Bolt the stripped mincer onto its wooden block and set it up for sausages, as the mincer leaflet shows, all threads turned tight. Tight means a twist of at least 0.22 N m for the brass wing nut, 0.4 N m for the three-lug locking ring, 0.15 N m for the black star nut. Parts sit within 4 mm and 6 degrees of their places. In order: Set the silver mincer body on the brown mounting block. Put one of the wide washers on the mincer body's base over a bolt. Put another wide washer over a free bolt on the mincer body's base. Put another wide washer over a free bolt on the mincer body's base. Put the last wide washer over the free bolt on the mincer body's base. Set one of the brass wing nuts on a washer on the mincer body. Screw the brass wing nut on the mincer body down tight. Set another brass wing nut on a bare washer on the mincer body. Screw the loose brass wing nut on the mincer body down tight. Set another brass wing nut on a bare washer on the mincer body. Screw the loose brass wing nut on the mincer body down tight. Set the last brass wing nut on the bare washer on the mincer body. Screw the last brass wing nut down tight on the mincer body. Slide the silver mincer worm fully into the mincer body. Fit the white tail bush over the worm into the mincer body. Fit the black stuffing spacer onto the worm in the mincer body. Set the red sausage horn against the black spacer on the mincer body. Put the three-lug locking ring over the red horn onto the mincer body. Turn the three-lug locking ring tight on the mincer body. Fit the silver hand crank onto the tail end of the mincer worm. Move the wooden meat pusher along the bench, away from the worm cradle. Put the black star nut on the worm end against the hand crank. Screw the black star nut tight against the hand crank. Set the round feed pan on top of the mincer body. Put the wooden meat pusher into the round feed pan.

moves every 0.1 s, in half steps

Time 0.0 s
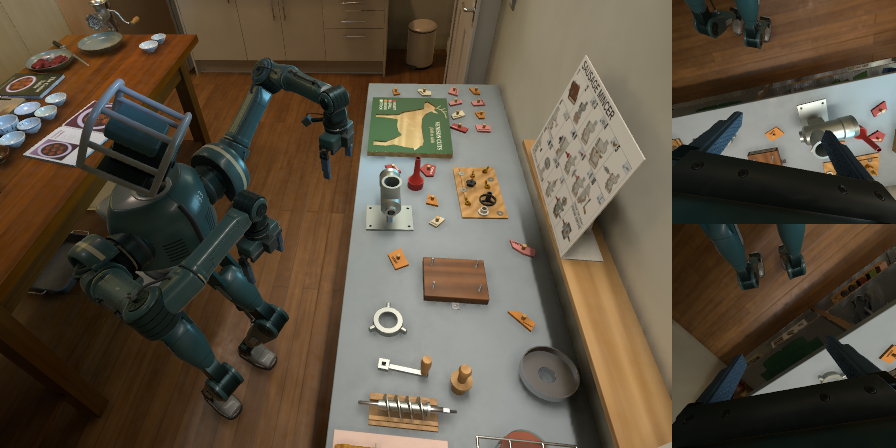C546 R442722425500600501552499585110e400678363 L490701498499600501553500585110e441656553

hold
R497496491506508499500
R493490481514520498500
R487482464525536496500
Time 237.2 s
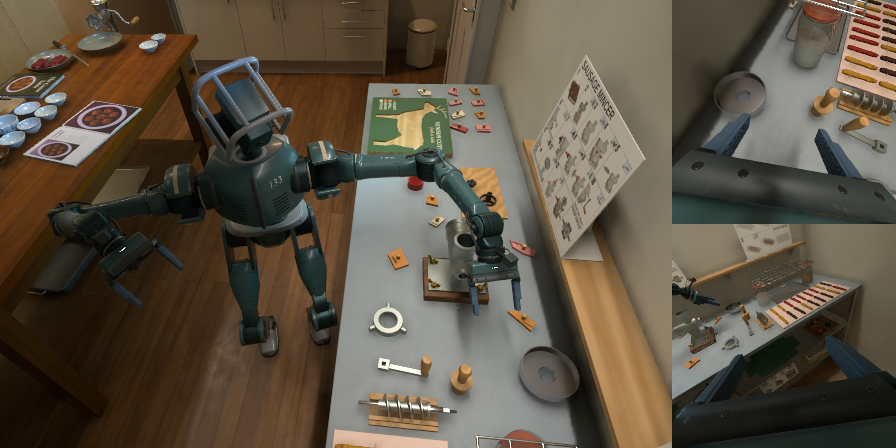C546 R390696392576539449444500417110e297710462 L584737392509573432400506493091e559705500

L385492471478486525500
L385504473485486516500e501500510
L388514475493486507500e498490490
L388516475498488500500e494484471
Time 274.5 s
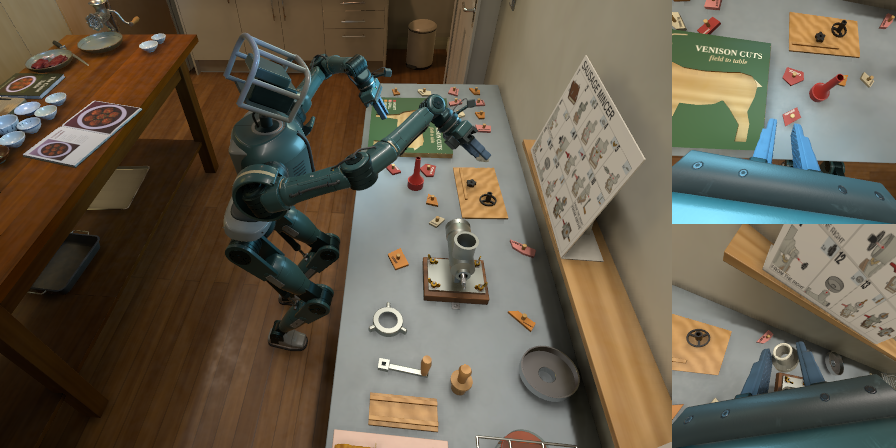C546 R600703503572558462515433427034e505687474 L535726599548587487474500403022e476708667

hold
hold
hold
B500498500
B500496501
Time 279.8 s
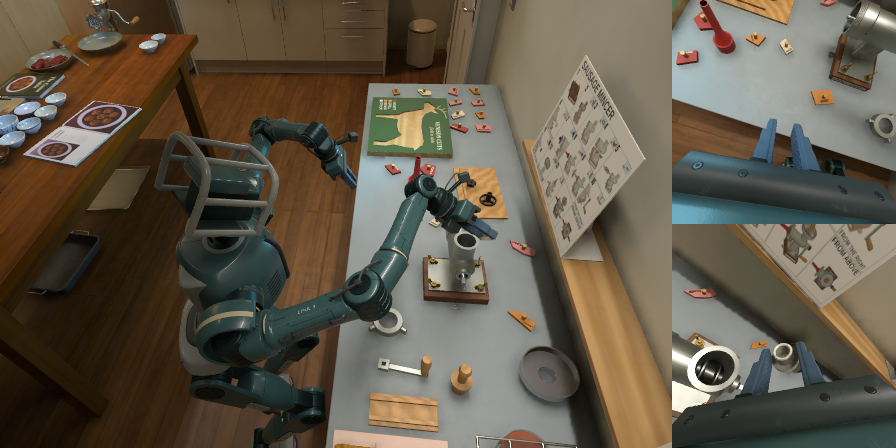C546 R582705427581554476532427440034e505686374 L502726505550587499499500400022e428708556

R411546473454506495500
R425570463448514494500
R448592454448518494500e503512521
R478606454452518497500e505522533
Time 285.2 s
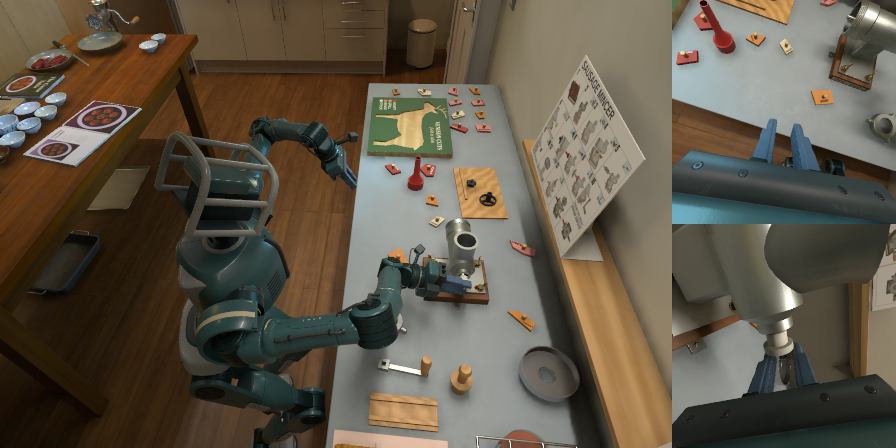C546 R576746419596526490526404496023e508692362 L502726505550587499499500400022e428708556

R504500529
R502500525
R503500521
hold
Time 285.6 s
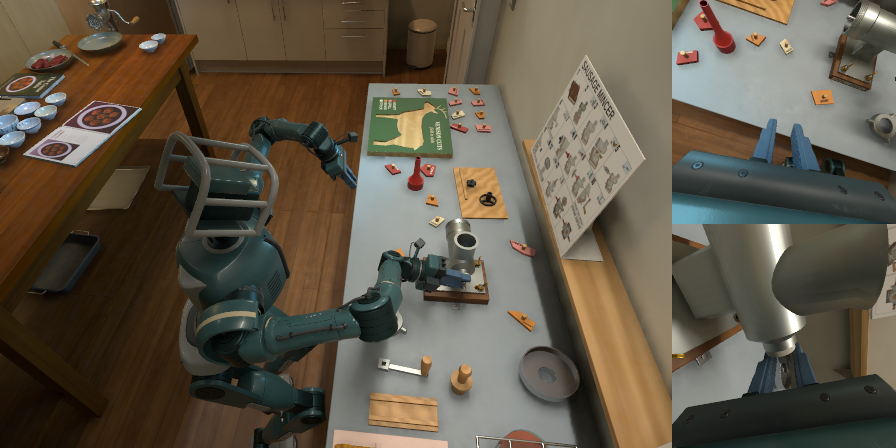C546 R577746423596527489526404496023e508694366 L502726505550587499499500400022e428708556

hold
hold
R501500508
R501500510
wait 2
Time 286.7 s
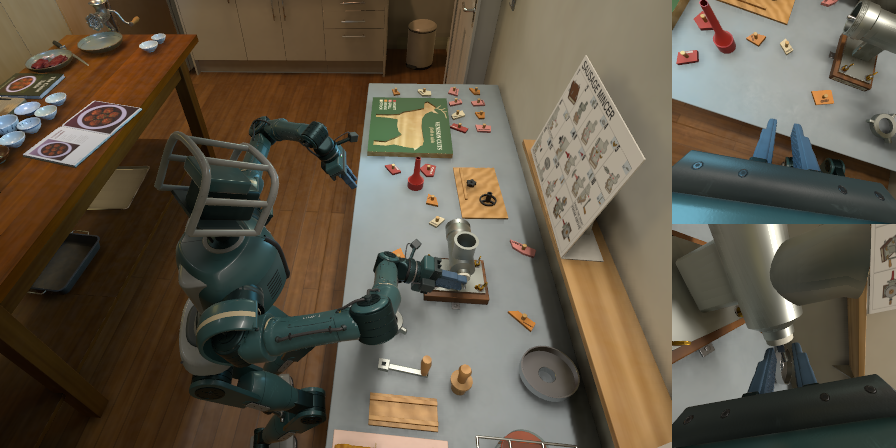C546 R572744421595527488527404495023e507692363 L502726505550587499499500400022e428708556

R422474470522512513500
R432478454536520519500e485476439
R441478445543526525500
R445480445543526527500
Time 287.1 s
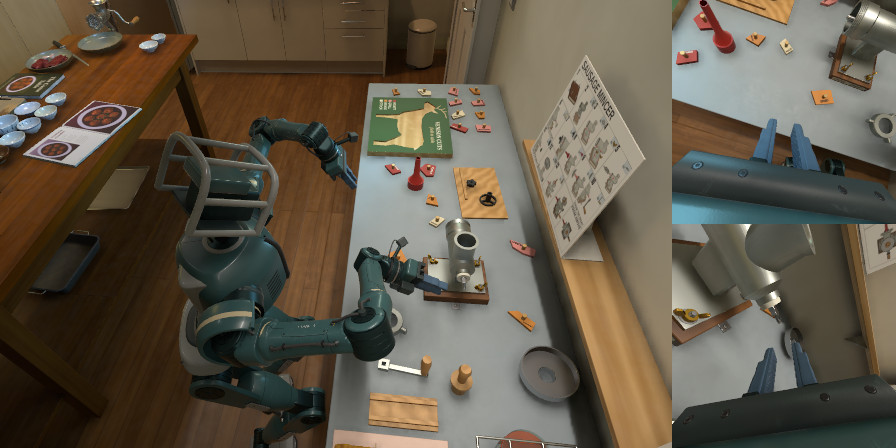C546 R557739413589542485537412470023e504687352 L502726505550587499499500400022e428708556

R445480445545526527500
R445480445545526525500
R445480447545526525500
R445480447545526527500
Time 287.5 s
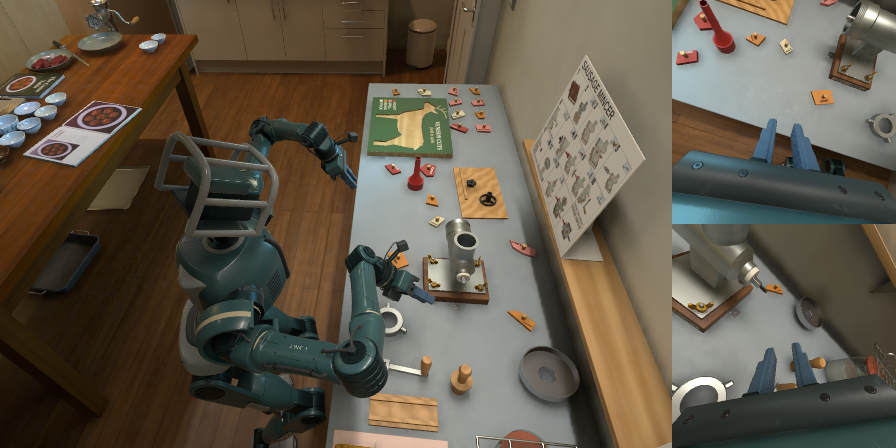C546 R545735401577563487543435438023e499687335 L502726505550587499499500400022e428708556

R445480449545526527500
R445480449545526525500
R445478451545526525500
R446478454543524527500e440514424
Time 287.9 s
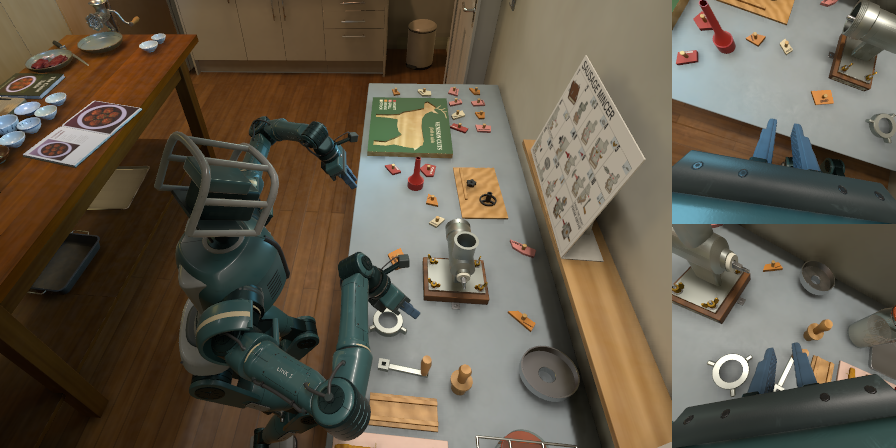C546 R533730391562578498538467414023e489691318 L502726505550587499499500400022e428708556

R452478456541522524500
R457480461535520521500
R468486471526516516500
R476490482519510511500
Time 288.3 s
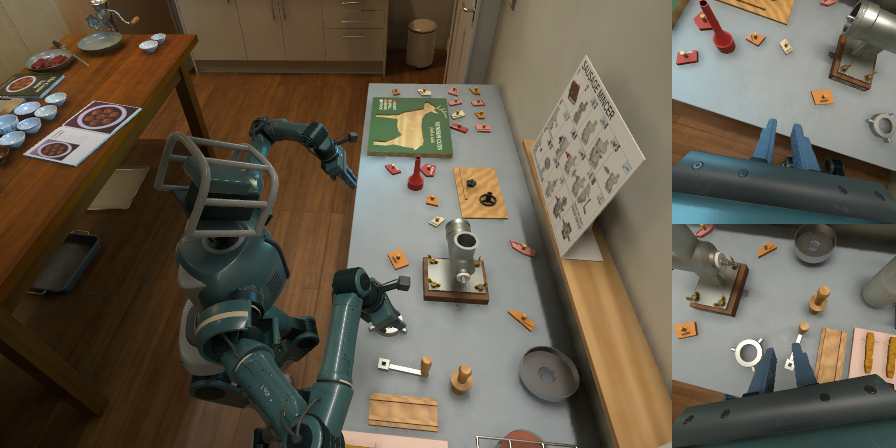C546 R524726383550586511528496404023e478694305 L502726505550587499499500400022e428708556

R487496492509506505500
R497498495504502503500
hold
hold
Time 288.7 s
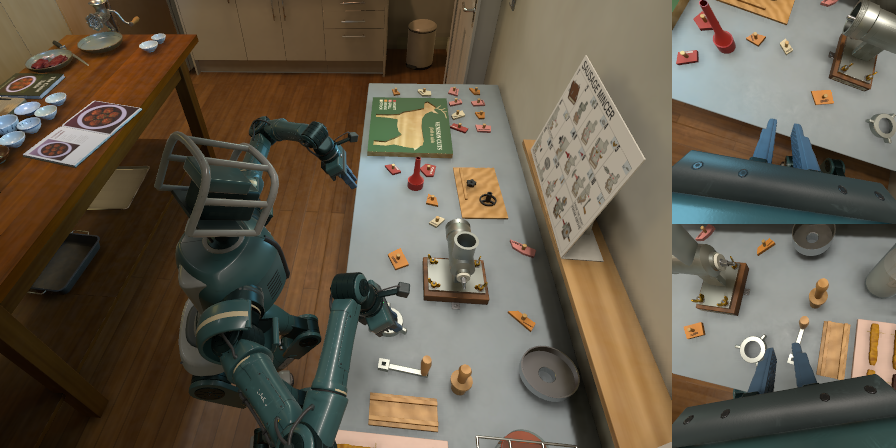C546 R523726382548586514526501404023e476696304 L502726505550587499499500400022e428708556

hold
B500503495
B500509486
R500500502 B500515476
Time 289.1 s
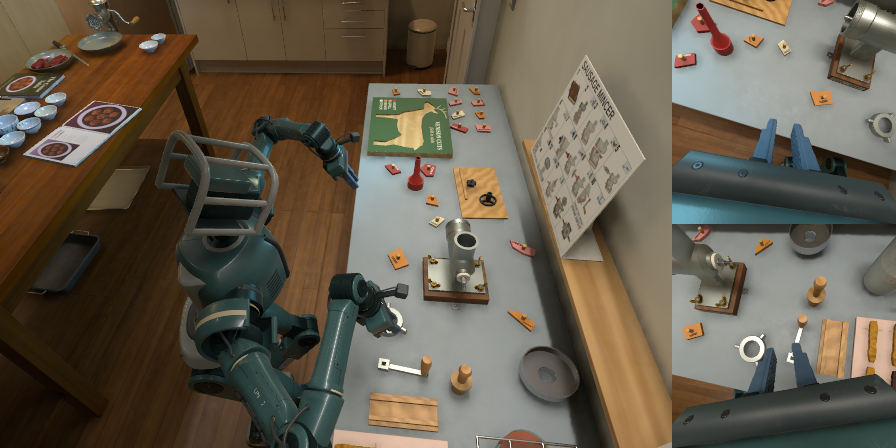C546 R521726381549587513524501403023e473696304 L504726505550587498496500400022e430708557

B500521468
B501526460
B501530453
B501532448
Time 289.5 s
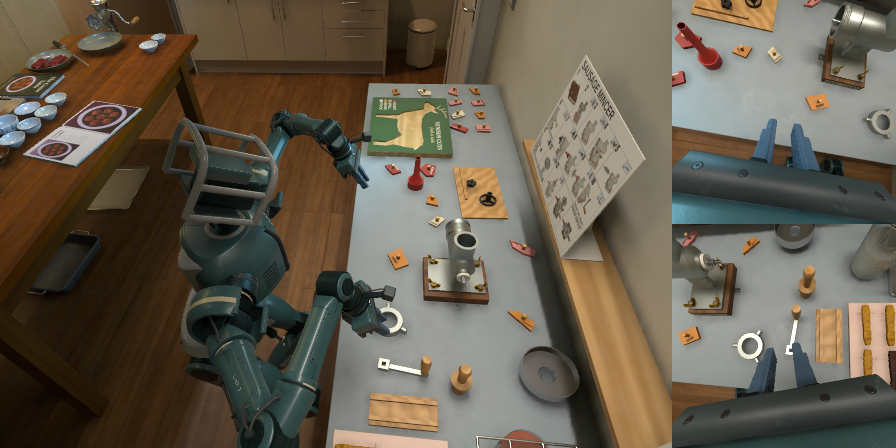C546 R515726379550587507512501401023e459696308 L513726504549587492484500401022e445708565

B501535444
B502536442
B502536442
B501535444
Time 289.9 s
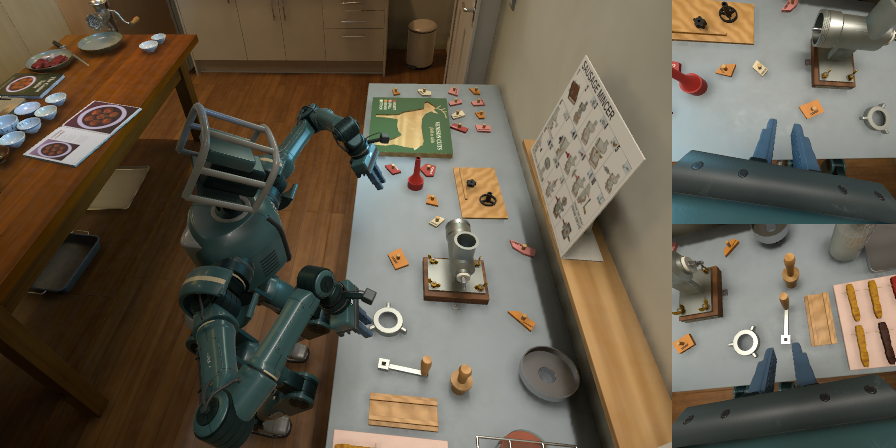C546 R505726378550586498494501400023e439696317 L525726501547587484467500406022e468708573

B501532448
B501529454
B501525460
B500520468
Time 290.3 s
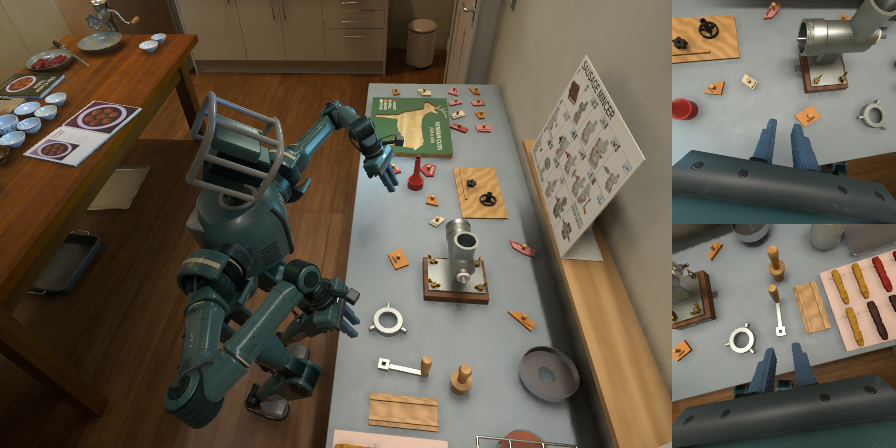C546 R498726378549586491481501402023e423696328 L534726498544587478455500411022e488708576

B500514477
B500508487
hold
hold
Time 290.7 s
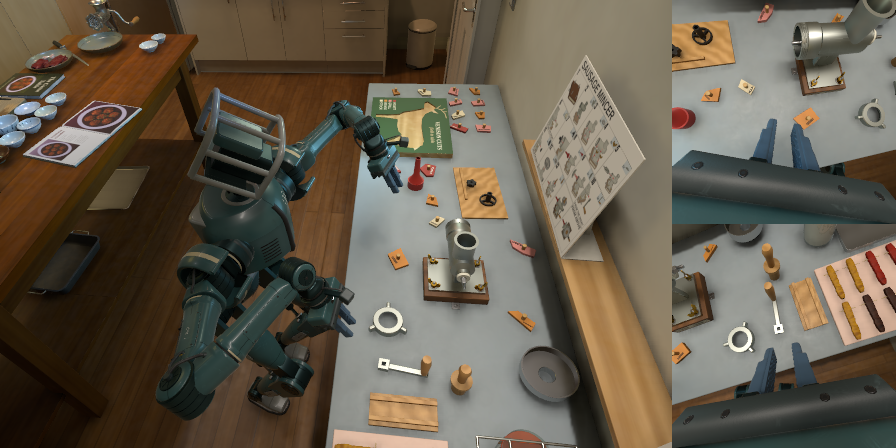C546 R496726378549587490478501402023e418696331 L536726497544587476452500412022e495708577

hold
hold
hold
L519506509500496500519
L540514516500490498500
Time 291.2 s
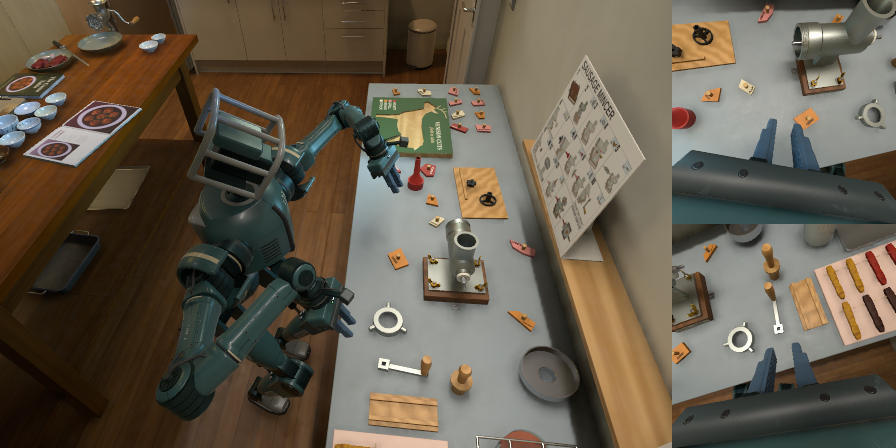C546 R496726378549587490478501402023e418696331 L537726497544587477453500412024e494708577

L567526526500484498500
L586532535498482498500
L597536541498478498500
L601536541501476496500
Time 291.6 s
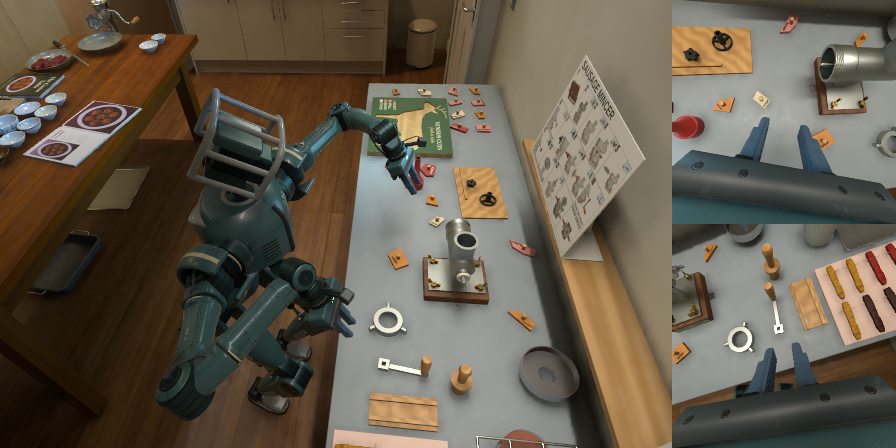C546 R496726378549587490478501402023e418696331 L554732504548586482465500406041e495710577

L601536541501476496500
L601536541501476496500
L601536541501476496500
L601536541499478496500
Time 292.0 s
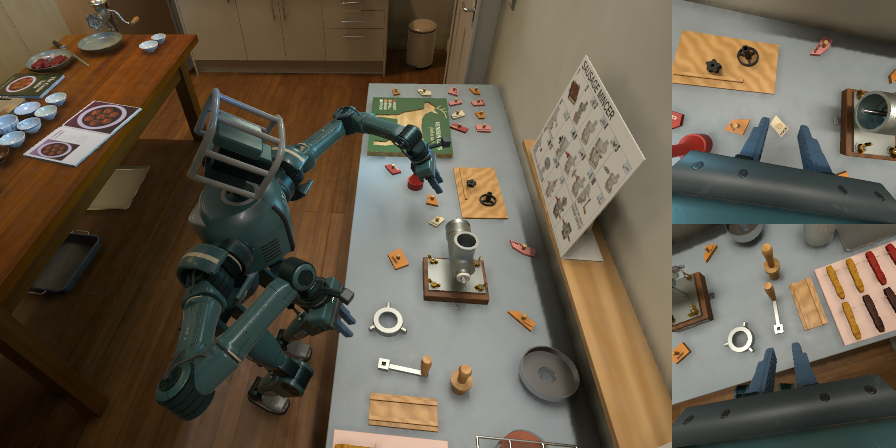C546 R496726378549586490478501402023e418696331 L576740513552585491482501402041e500712573

L599536541499478496500
L599536541501476496500e533500467
L601536541501476496500
L601534539499476494500
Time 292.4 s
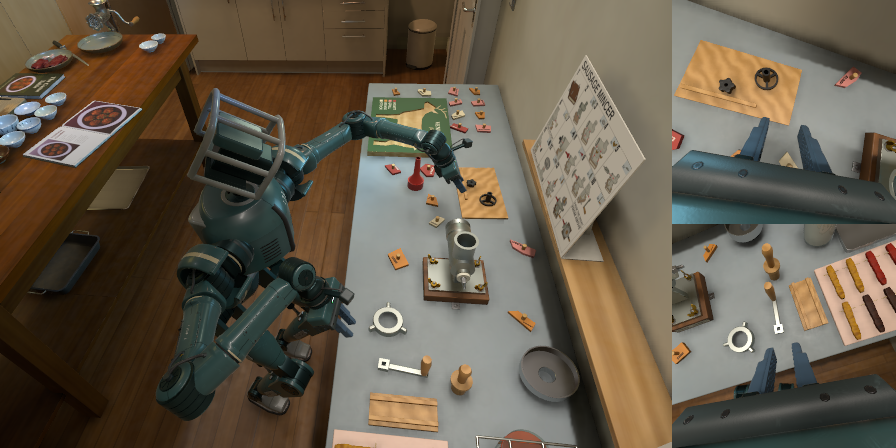C546 R496726378549587490478501402023e418696331 L597748522554584500499501400041e507713566

L599536539499476496500
L599536541501476496500
L590532536501480496500
L576528530501482496500
